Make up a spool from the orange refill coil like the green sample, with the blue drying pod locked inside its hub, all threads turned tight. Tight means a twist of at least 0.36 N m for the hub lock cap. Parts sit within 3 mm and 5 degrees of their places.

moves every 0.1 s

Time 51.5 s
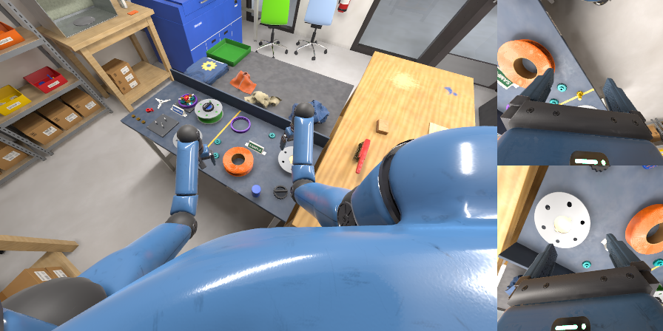C561 R557678376500600500404500471094e552643300 L447678346500600500404500471094e447643270

L500500500500500500477
R500500500500499500500 L503501499500501500500
R500499500500497500500 L507502498500503500500
R500499500500494500500 L514505496500507500500
R500500499500490500500 L523509493500511500500
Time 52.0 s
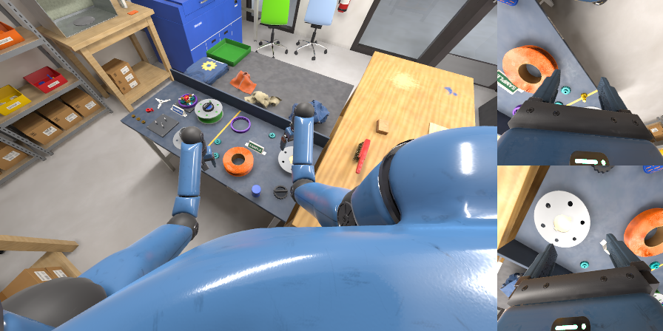C561 R557678376500600500406500465094e552643300 L451680345500600500402500478071e448643269

R500500499500487500500 L531513491500514500500
R500500500500485500500 L536514490500516500500
R500500500500484500500 L538515490500517500500
R500500500500483500500 L538515489500518500500
R500499500500483500500 L537515489500518499500
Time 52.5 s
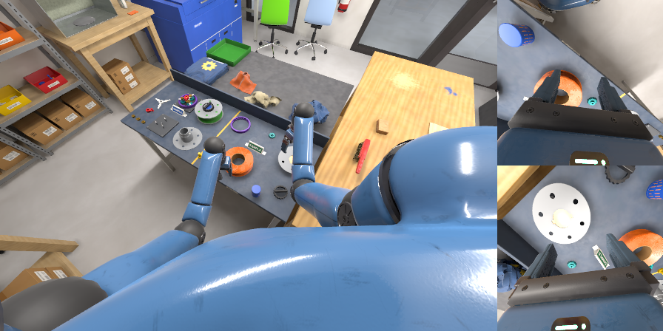C561 R556678376500600500421500438094e552643300 L471688340499600500401499510071e454645264

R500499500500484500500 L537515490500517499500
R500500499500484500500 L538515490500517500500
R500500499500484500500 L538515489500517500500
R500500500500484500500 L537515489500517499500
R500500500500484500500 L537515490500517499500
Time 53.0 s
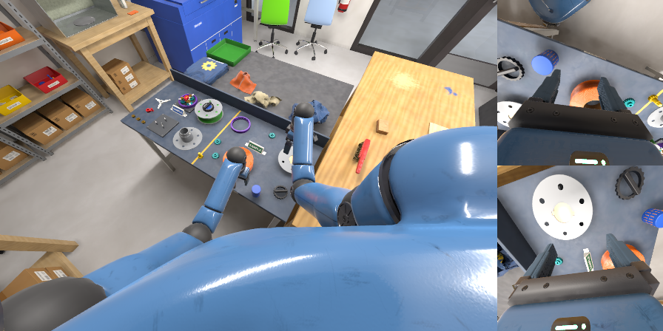C561 R556678376500600500444500417094e552643300 L492697334500600500409500542071e460645261

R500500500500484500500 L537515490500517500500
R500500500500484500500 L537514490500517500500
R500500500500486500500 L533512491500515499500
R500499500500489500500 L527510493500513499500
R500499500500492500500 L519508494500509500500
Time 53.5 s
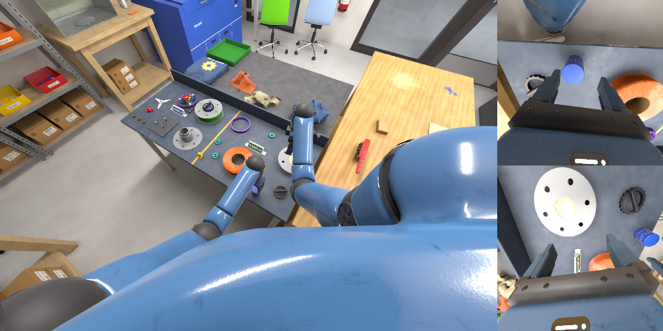C561 R556678376500600500467500406094e552643300 L509704330500600500424500565071e466644262

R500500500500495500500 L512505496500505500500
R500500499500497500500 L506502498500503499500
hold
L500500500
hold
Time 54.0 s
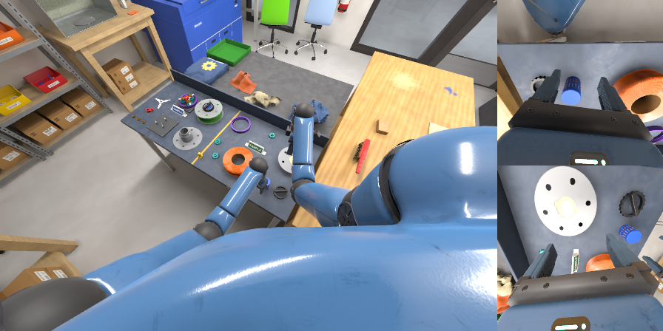C561 R557678376500600500471500404094e552643300 L512705329500600500427500568071e468643262

hold
R499501499500500500477 L494499497500501500523
R497502497500499500500 L487499494
R494504493500497500500 L475499488500502500500
R492506490500495500500 L464499483500504500500
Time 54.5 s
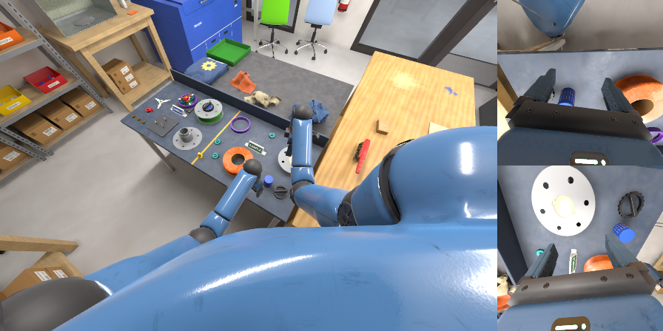C561 R555680374500600500474500404083e551644298 L503704325500600500429500570094e464646258

R490507489500495500500 L456499480500505500500
R490508488500495500500 L453499479500505500500
R490509488500494500500 L452500478500505500500
R490509488500494500500 L452500478500505501500
R490509488500495500500 L452499478500505501500
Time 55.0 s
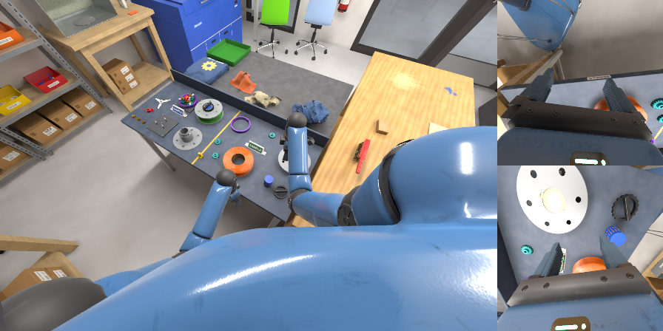C561 R550685368500600500484500401071e550647292 L478704313500600500436500577094e451651240

R490509488500495501500 L452499478500505501500
R490509488500494501500 L452499478500506501500
R490509488500494500500 L452499478500506500500
R490509488500494500500 L452499478500505500500
R490509487500494500500 L451500478500505501500
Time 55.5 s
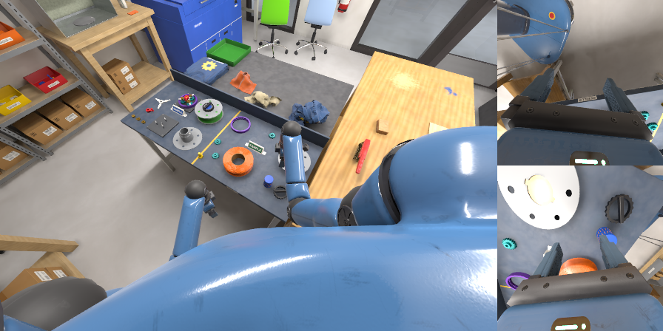C561 R544690361500600500495500400071e549649284 L451703301501600500444500583094e446652223

R490509488500495500500 L451500478500505501500
R490509488500495500500 L452500478500505501500
R490509488500494500500 L451499479500505501500
R490509488500494500500 L451499479500505501500
R490509488500494500500 L451499479499506501500
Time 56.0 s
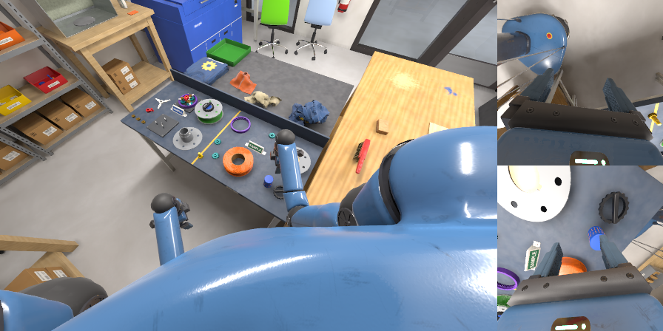C561 R538695355500600500506500400071e548651277 L425703289501600500453500588094e452651214

R490509488500494500500 L451500479499506501500
R490509488500495500500 L450500478500505501500
R490509488500495500500 L450499478500505501500
R490508488500494500500 L450499479500505501500
R489509488500494501500 L451499479499505501500
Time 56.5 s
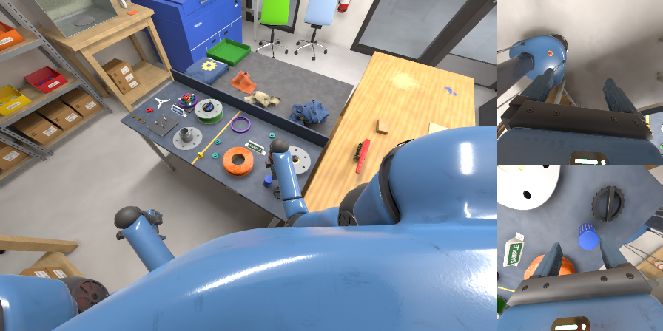C561 R533700348500600500517500401071e548652271 L399703277501600501462500593094e455651220

R490509489500495501500 L451499479499505501500
R490509489500495500500 L452499480500505501500
R491507490500495500500 L457499482500505501500
R493506491500496500500 L465499485499504501500
R496504494500497500500 L476500490499502501500
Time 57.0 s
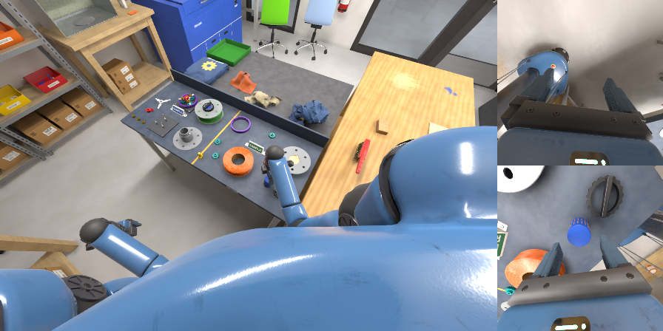C561 R528704342500600500525500403071e549652266 L377702267501600500470500595094e448652229

R498502497 L486500494
R499501499 L493499498500501501500
hold
L500500500
hold
hold
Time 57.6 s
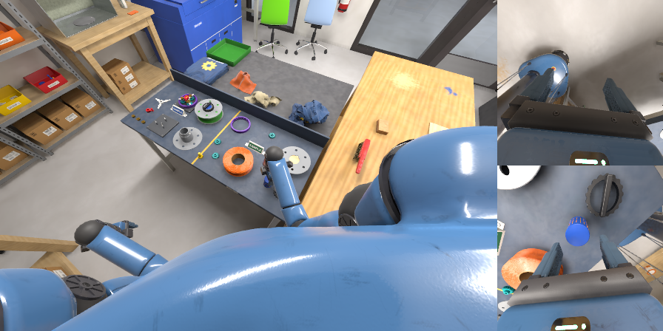C561 R528705342500600500526500403071e549652265 L374702266500600500471500596094e445652230

R502502501
R503506502
R504510503
R505513504
R504513503
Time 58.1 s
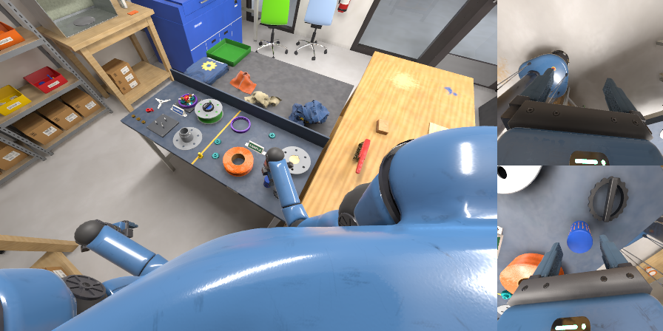C561 R530709344500600500526500403071e549652266 L374702266500600500471500596094e445652230

R501510500
R500508499
R500506499
R500503500
hold
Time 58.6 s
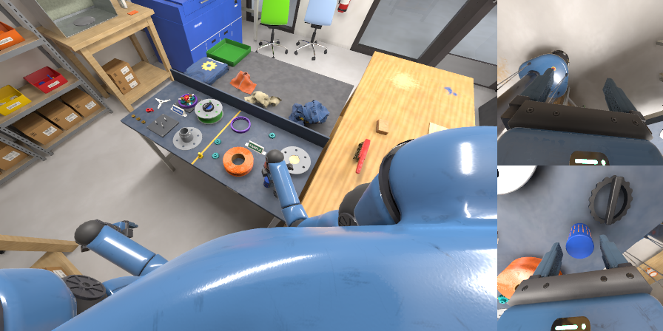C561 R530713343500600500526500403071e549652266 L374702266500600500471500596094e445652230

hold
R500500500500500500476
hold
hold
hold
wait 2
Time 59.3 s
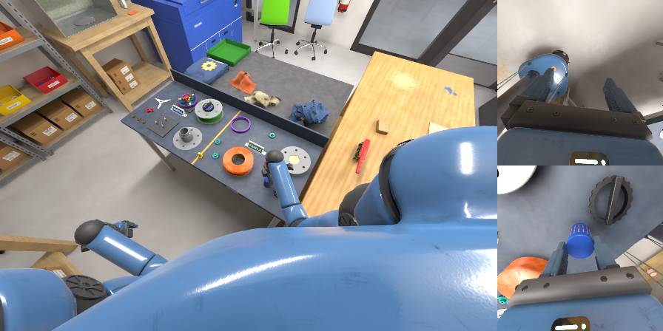C561 R530713343500600500526500403049e549652266 L374702266500600500471500596094e445652230

hold
hold
R500493500
R500485500
R500472500
R498461499
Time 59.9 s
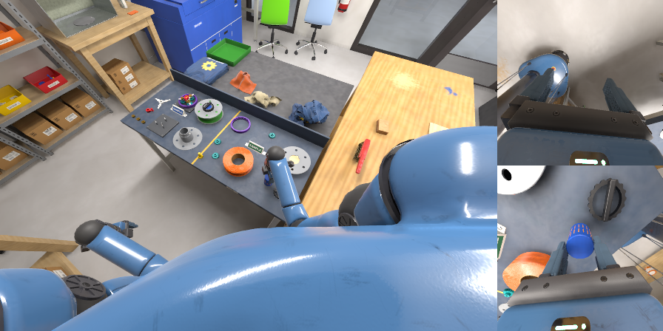C561 R530704343500600500526500403049e549652266 L374702266500600500471500596094e445652230

R488457496
R476461492500499500500
R462476488
R452490485499499500500
R449497483
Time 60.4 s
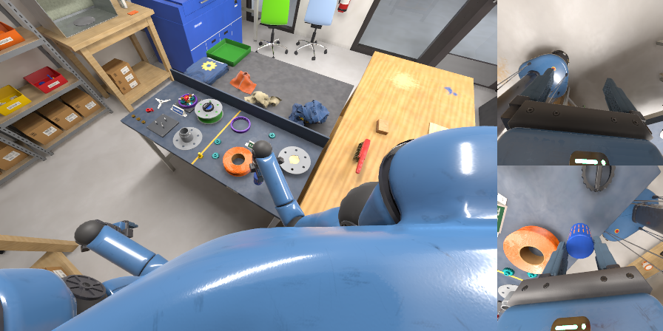C561 R511690338500600500527500404049e546652268 L374702266500600500471500596094e445652230

R449500483500499500500
R449501483
R448500484500499501500
R448500484
R448500483499499501500
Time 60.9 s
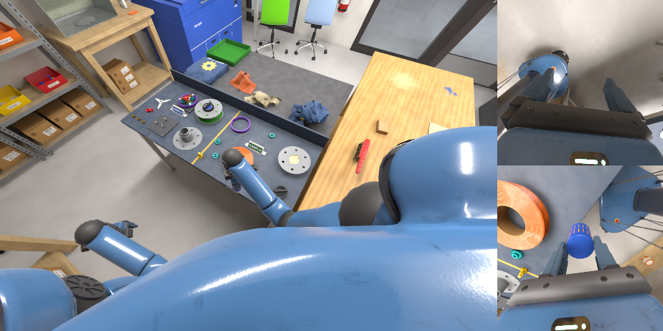C561 R484690328501600500529500404049e539651272 L374702266500600500471500596094e445652230

R448500483
R448500484500499501500
R449500484
R449500483500499500500
R449500483
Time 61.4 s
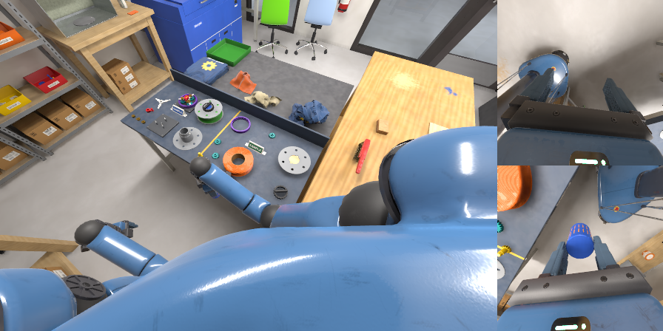C561 R456690319501600500530500405049e524647277 L374702266500600500471500596094e445652230

R448500483500499501500
R449500484
R451499484500499501500
R457499486
R465499489
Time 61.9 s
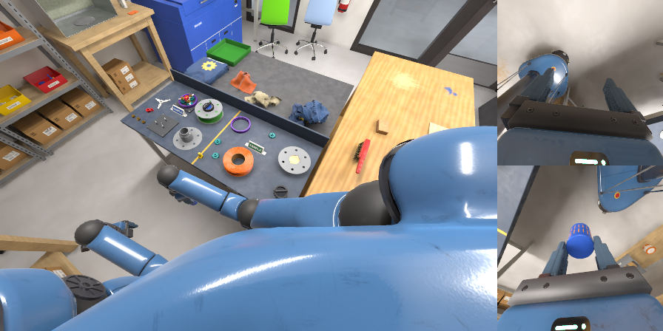C561 R430690310500600500532500405049e505638279 L375702266500600500471500596094e446652230

R476499493
R486499496500499500500
R494499498
hold
hold
hold
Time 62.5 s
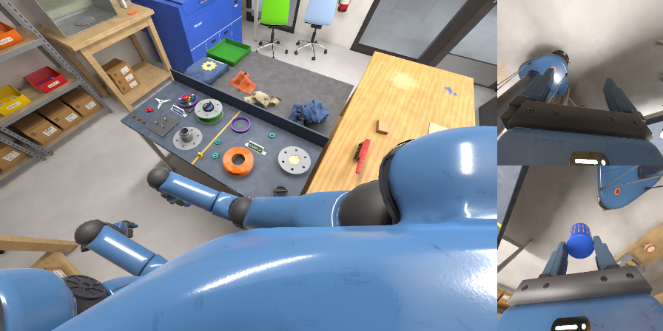C561 R424690309500600500533500405049e499634280 L374702266500600500471500596094e445652230

hold
B501501499
B503506495
R500500500 B507512488
B511519482
B516525477
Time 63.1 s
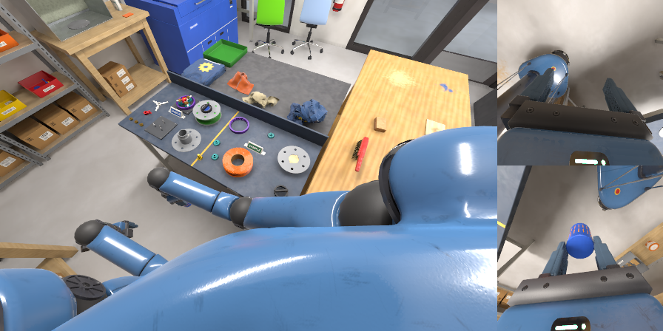C561 R424690309500600501533501405049e497634280 L374702266499600500471499596094e444652230

B519531471
B522536466
B525540461
B529544457
B532548452
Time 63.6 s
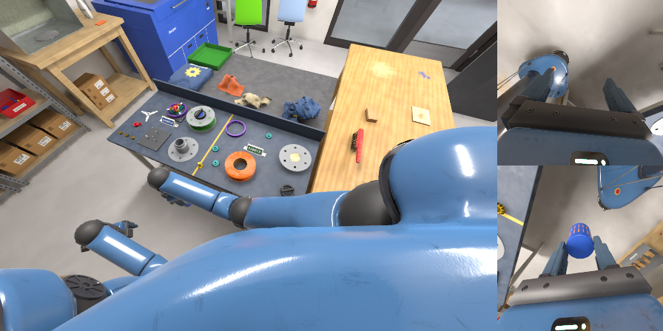C561 R424690309500600501533500405049e499634280 L374702266500600500471500596094e445652230

B534551449
B535554447
B537557445
B538558443
B539559441
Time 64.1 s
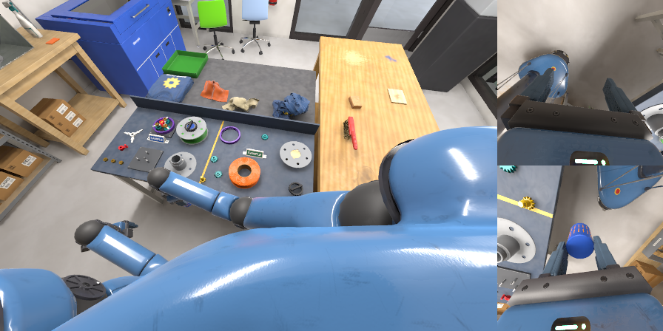C561 R425690309500600501533500405049e499634280 L374702266500600500471500596094e446652230

B539559441
B539559442
B539558443
B537556444
B536554446
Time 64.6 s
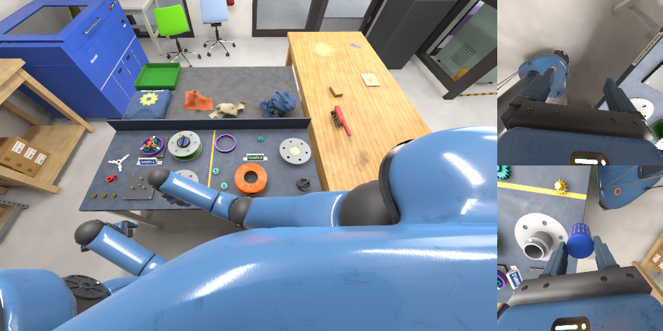C561 R425690309500600500533500405049e500634280 L375702266500600500471500596094e446652230

L501499500 B533552449
B531549453
B528545456
B526540461
B522535465
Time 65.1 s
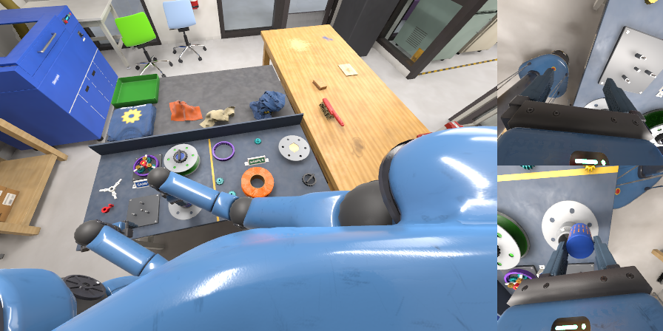C561 R425690309500600500533500405049e500634280 L375702266500600500471500596094e446652230

B519530471
B515525476
B511519482
B507512488
B504506494
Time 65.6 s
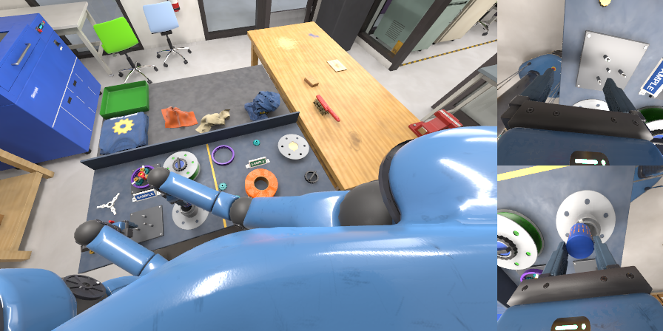C561 R425691309500600500533500405049e500634279 L375703266500600500471500596094e446652229

hold
hold
hold
hold
hold
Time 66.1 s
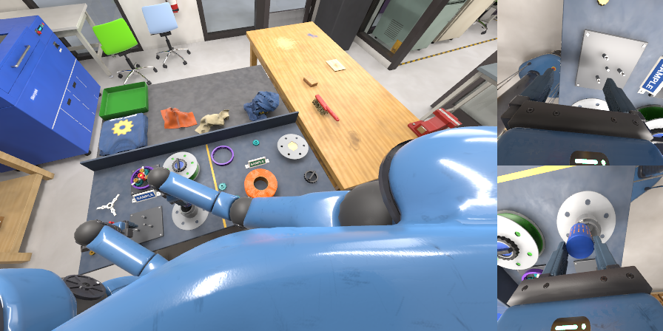C561 R424690309500600500533500405049e498634280 L374702266500600500471500596094e445652230

hold
R499500498
R499500495
R497502489
R496504485
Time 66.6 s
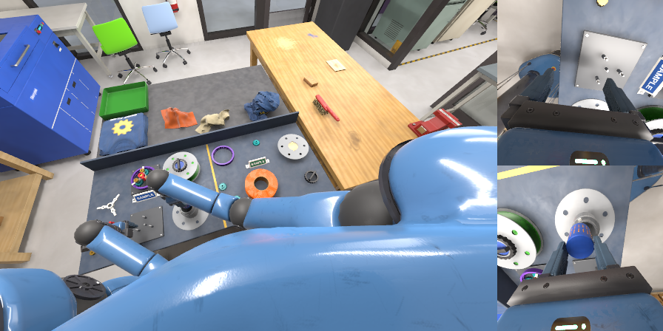C561 R424691306500600500533500405049e499634279 L374702266500600500471500596094e445652230

R497510489
R499516495
R500520500
R500521501
R500520501
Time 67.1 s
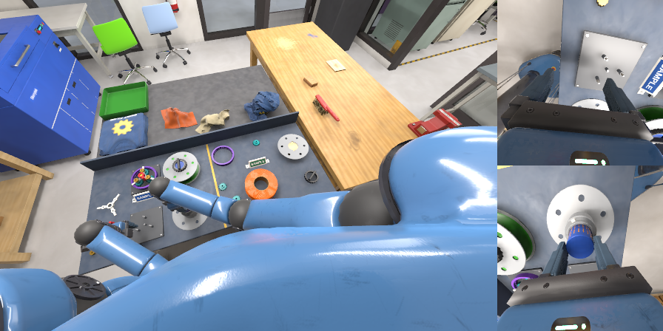C561 R423700303500600500533500405049e498634278 L374702266500600500471500596094e446652230

R500519500
R500516500
R500512499
R500508500
R500505500
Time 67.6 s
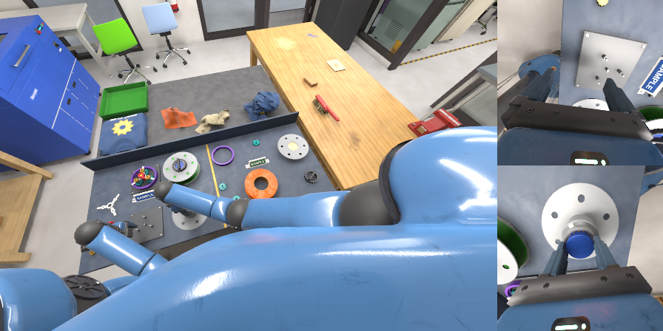C561 R423708303500600500533500405049e497633278 L374702266500600500471500596094e445652230

hold
hold
hold
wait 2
R501500499
hold
